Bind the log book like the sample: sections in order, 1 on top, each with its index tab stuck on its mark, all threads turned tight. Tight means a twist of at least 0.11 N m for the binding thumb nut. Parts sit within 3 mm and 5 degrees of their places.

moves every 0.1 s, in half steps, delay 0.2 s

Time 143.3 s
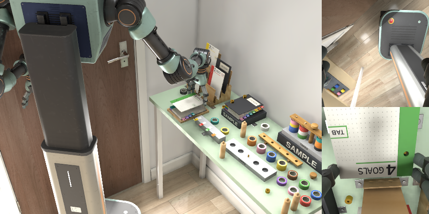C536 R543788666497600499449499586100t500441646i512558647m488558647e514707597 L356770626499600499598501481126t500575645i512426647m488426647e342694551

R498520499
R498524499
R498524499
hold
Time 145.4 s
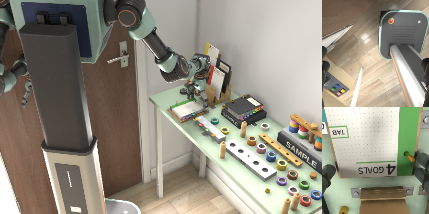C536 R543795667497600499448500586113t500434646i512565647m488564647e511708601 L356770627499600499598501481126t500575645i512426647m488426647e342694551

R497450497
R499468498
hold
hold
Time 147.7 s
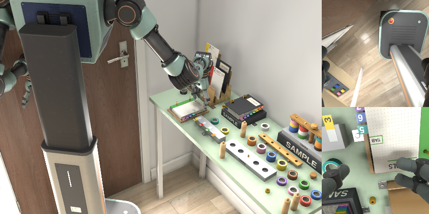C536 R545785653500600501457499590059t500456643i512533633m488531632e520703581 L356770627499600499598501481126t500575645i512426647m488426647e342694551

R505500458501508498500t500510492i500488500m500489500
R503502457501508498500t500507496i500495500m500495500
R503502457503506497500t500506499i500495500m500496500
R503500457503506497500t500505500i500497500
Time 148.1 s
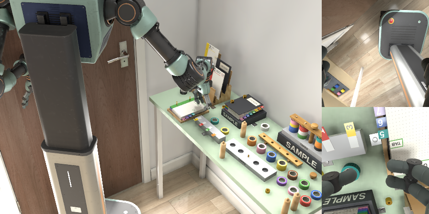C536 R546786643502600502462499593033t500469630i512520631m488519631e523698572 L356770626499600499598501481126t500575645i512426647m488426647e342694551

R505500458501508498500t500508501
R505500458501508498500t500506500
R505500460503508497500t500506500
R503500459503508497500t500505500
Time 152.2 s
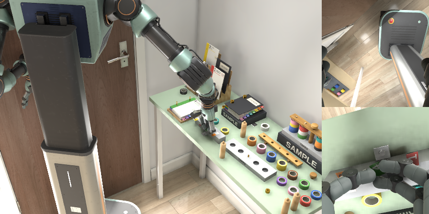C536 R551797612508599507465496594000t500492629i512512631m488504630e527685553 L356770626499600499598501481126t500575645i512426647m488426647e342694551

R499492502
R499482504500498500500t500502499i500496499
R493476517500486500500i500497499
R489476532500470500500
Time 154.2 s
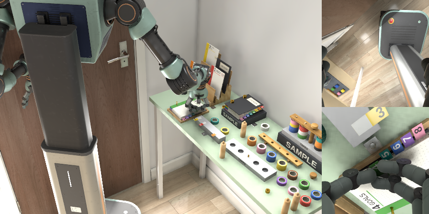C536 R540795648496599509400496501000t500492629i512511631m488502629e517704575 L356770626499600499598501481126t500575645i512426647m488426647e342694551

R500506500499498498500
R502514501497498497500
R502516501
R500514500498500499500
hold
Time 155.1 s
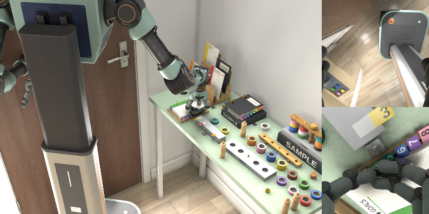C536 R540798648497600508400497500000t500492629i512511630m488501629e515706577 L356770626499600499598501481126t500575645i512426647m488426647e342694551

Rt500483502i500512501m500522502
R498500499t500482502i500514501m500521502
Rt500489501i500512501m500520502
Ri500506500m500516501
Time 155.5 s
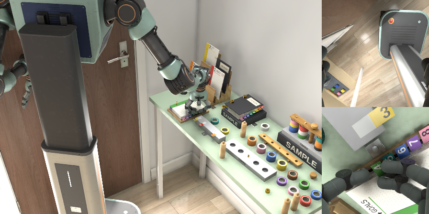C536 R540798648497600508400497501017t500481630i512518630m488513629e515706577 L356770626499600499598501481126t500575645i512426647m488426647e342694551

Rm500513501
Ri500504501m500509502
Rt500501499
R496498501i500504501m500503503
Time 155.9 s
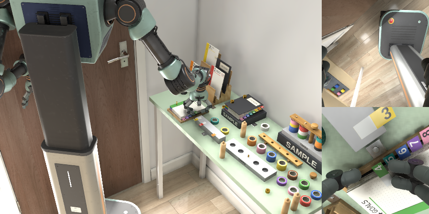C536 R541798648497600508400497500036t500473630i512523630m488529629e515706577 L356770626499600499598501481126t500575645i512426647m488426647e342694551

R496488501m500502503
R496476501i500504501m500501503
R499468502i500501500m500498501
R500468500i500499500m500494499
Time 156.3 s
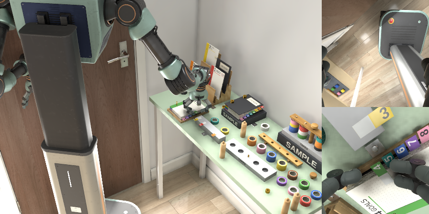C536 R540797648497600508400497500038t500474629i512526631m488532631e515706577 L356770626499600499598501481126t500575645i512426647m488426647e342694551

R498480499i500498500m500494499
hold
hold
hold
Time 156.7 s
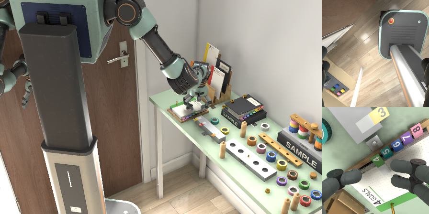C536 R540792648497600508400497501035t500474629i512526631m488527631e518703574 L356770626499600499598501481126t500575645i512426647m488426647e342694551

R499488510505504495500t500494500i500505500m500504500
R501478521512508493500t500490505i500513509m500513509
R503464534520514489500t500485513i500517515m500517515
R504454545527518485500t500476515i500522514m500522514
R504448553530522481500t500473511i500526508m500526508
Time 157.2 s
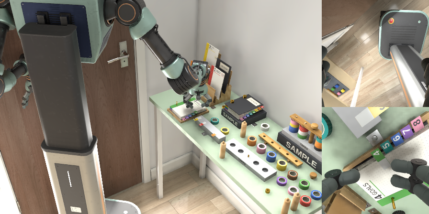C536 R540790651500599512400499503042t500470630i512529632m488529633e518703573 L356770626499600499598501481126t500575645i512426647m488426647e342694551

R504448555532522482500t500475505i500524503m500524503
R503448557532522482500t500484501
R503448557532522480500t500490500
R503448557532524480500m500503499
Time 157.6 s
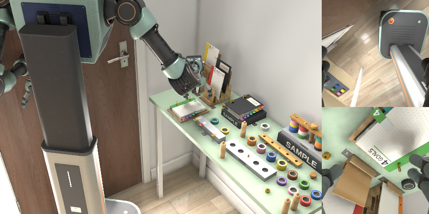C536 R542780662515594531402509519100t500441646i512558647m488559647e519701569 L356770626499600499598501481126t500575645i512426647m488426647e342694551

R504448555534524482500
R505446557534522482500
R505448557532522480500
R503448557532522480500
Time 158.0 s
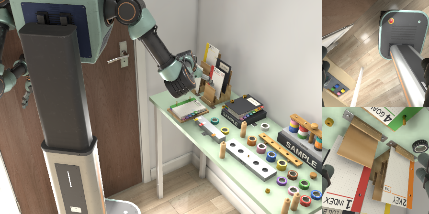C536 R544769674534581548409515538118t500432646i512566647m488567647e514705569 L356770626499600499598501481126t500575645i512426647m488426647e342694551

R503450557532522482500
R505450557532522482500
R505450557532524480500
R506450555530524479500
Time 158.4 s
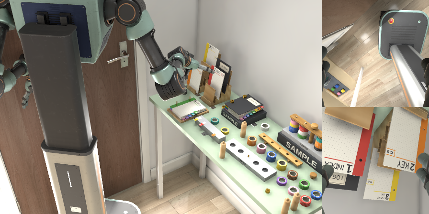C536 R545758686552563558419516556118t500431646i512566647m488567646e504711575 L356770626499600499598501481126t500575645i512426647m488426647e342694551

R505448559532524480500
R505450557530522479500
R507450560532522480500
R515462560530520481500
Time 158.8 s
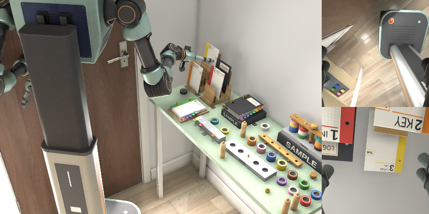C536 R547747699570541559432511572118t500431646i512566647m488567646e492717586 L356770626499600499598501481126t500575645i512426647m488426647e342694551

R524478563528518483500
R535508553518512488500
R546532544510506494500
R550544530
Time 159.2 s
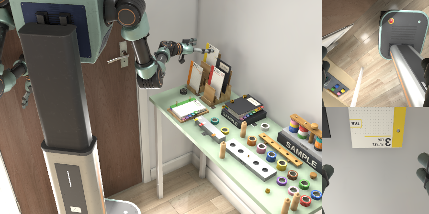C536 R551739712582518554445503583118t500431646i512566647m488567646e486717603 L356770626499600499598501481126t500575645i512426647m488426647e342694551

R544542522
R527532514
R519522507
R508510502
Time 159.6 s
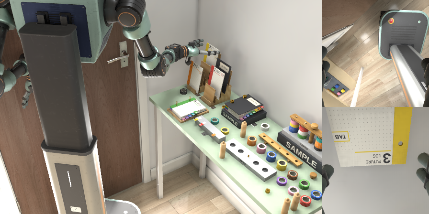C536 R560747720584514553447500585118t500431646i512566647m488567646e490712617 L356770627499600499598501481126t500575645i512426647m488426647e342694551

hold
hold
hold
hold
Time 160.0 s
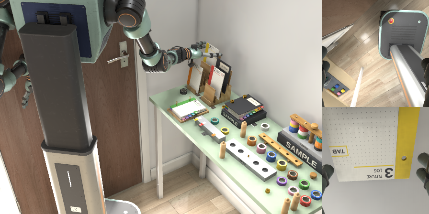C536 R563750721584514553447500585118t500431646i512566647m488567646e491710621 L356770627499600499598501481126t500575645i512426647m488426647e342694551

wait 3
R502496494502502501500t500509500i500492500m500491501
Rt500512500i500489500m500487501
Rt500511499i500489499m500488500
Rt500502500i500501500m500501500
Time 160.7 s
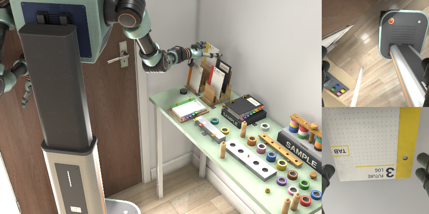C536 R563750721584514552448500585111t500435646i512563647m488564647e491710621 L356770627499600499598501481126t500575645i512426647m488426647e342694551

R499496498t500502502i500499501m500500501
Rt500508503i500495502m500495502
Rt500511502i500490502m500490502
Rm500491501
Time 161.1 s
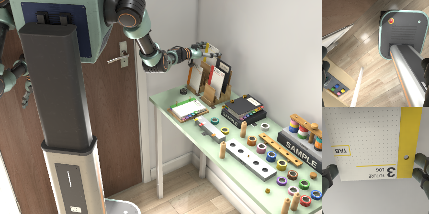C536 R563750721584514552448500585103t500439646i512560647m488560647e491711621 L356770627499600499598501481126t500575645i512426647m488426647e342694551

Rt500513500i500489500m500489500
R501494498
R501476498
R502454499i500490501
R506426502
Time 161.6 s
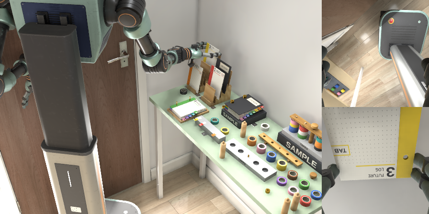C536 R563750721584514552448500585100t500440646i512558647m488558647e491711621 L356770627499600499598501481126t500575645i512426647m488426647e342694551

R508408502499500502500
R499416496492502512500
R485438486485502523500
R476458481481500532500
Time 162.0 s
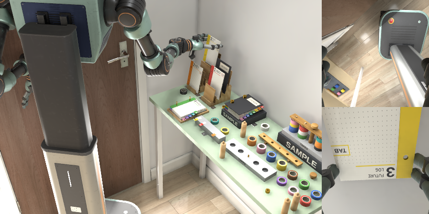C536 R564736722584515552448499585100t500440646i512558647m488558647e493712616 L356770627499600499598501481126t500575645i512426647m488426647e342694551

R470476473477498539500
R467502460474498543500
R469536440473498545500
R471566424473500545500
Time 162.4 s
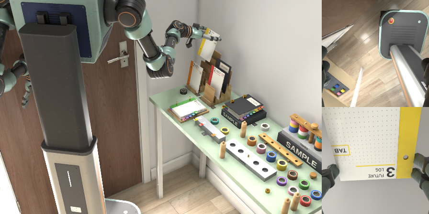C536 R560727718578539548448499585100t500440646i512558647m488558647e497712612 L356770627499600499598501481126t500575645i512426647m488426647e342694551

R473580416473500545500
R476584415473502545500
R474588412473502545500
R474590412473500545500
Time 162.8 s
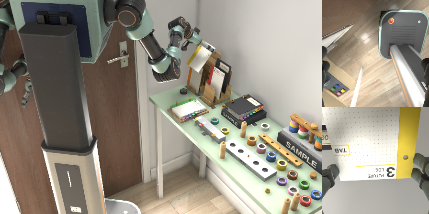C536 R553739703560570538447499585100t500441646i512558647m488558647e504711604 L356770627499600499598501481126t500575645i512426647m488426647e342694551

R474588412473500547500
R474586414473500545500
R473586416473500545500
R475586423476500541500
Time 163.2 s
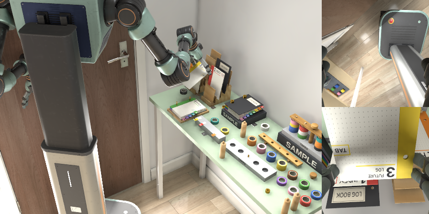C536 R547759685534591522448499585100t500440646i512558647m488558647e512708594 L356770626499600499598501481126t500575645i512426647m488426647e342694551

R480586430477500537500
R486572453485500525500
R491558479492500512500
R493540494
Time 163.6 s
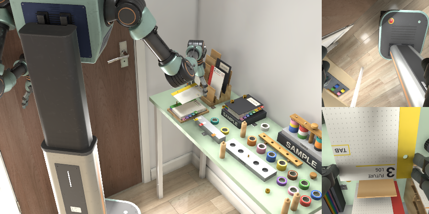C536 R542778668505600505448499586100t500440646i512558647m488558647e516707590 L356770626499600499598501481126t500575645i512426647m488426647e342694551

R496516499
hold
hold
R503502505498502499500
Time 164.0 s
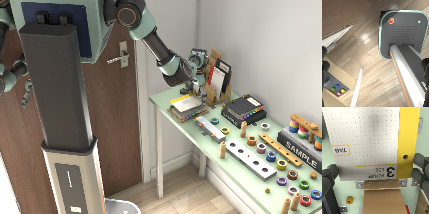C536 R541787665499600501448499586100t500440646i512558647m488558647e513708592 L356770627499600499598501481126t500575645i512426647m488426647e342694551

R506506510
R504510509498500499500
R501514504
R498516499
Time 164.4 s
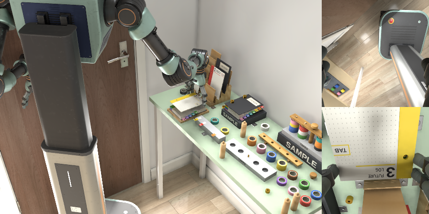C536 R542788666500600500449499586100t500440646i512558647m488558647e513708595 L356770626499600499598501481126t500575645i512426647m488426647e342694551

R499518498
R498520499
R498520499
R498514499
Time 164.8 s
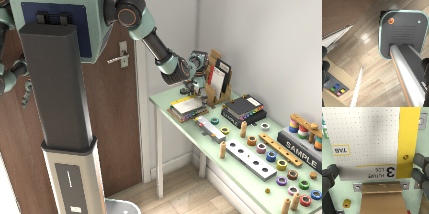C536 R542792666500600500449500586100t500440646i512558647m488558647e511709597 L356770626499600499598501481126t500575645i512426647m488426647e342694551

hold
hold
hold
Rt500506501i500495501m500495501
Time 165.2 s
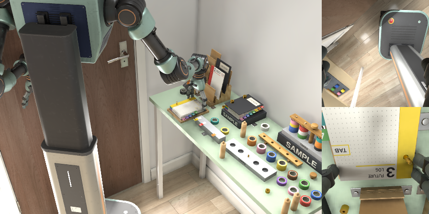C536 R542795666500600500449500586100t500440646i512558647m488558647e510709599 L356770626499600499598501481126t500575645i512426647m488426647e342694551

Rt500499500i500499500m500500501
Rt500498500i500502500m500502500
Rt500497500i500503500m500503500
Rt500497500i500504500m500504500
Rt500495500i500505500m500505500
Rt500497500
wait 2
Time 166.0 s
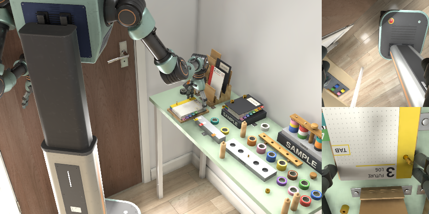C536 R542795666500600500449500586110t500436646i512562647m488562647e510709599 L356770626499600499598501481126t500575645i512426647m488426647e342694551

Ri500501500
R498486499
R498466499
R501454498
R501450498
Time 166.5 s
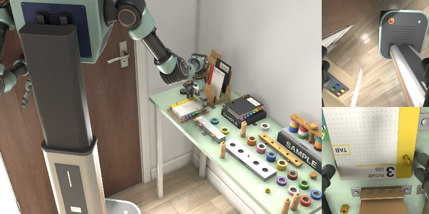C536 R542794666500600500449500586114t500434646i512565647m488564647e510709598 L356770626499600499598501481126t500575645i512426647m488426647e342694551

R498462499
R498480499
hold
hold
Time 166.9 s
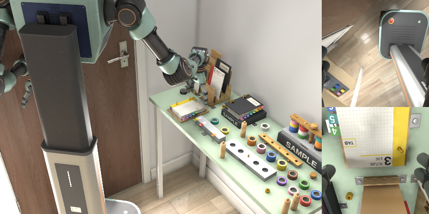C536 R542786666500600500449500586114t500434646i512565647m488564647e514708594 L356770626499600499598501481126t500575645i512426647m488426647e342694551

hold
hold
hold
R498498501
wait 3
